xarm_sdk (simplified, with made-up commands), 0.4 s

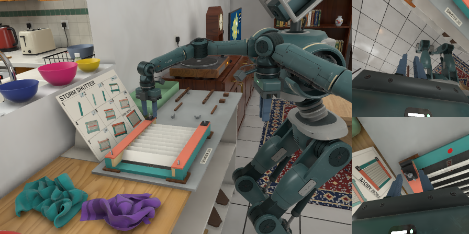R 607 -158 93, 0 0 -100, -81 59 0, 43. L 255 330 253, 0 0 -100, -8 -100 0, 18. Base. Camera 570 1146 616, -6 -92 -39, -100 8 -5
right.set_servo_cartesian([606.6, -157.7, 92.9, -179.9, 0.2, -126.2])
right.set_gripper_position(335)
left.set_servo_cartesian([255.0, 329.7, 252.7, 179.8, 0.1, -4.4])
left.set_gripper_position(138)
base.move(0.0, 0.0, 0.0)

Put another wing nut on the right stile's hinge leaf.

right.set_servo_cartesian([586.2, -213.0, 108.3, -179.8, 0.2, -132.5])
right.set_gripper_position(352)
left.set_servo_cartesian([254.9, 329.6, 252.8, 179.8, 0.1, -4.4])
base.move(0.0, 0.1, 0.0)
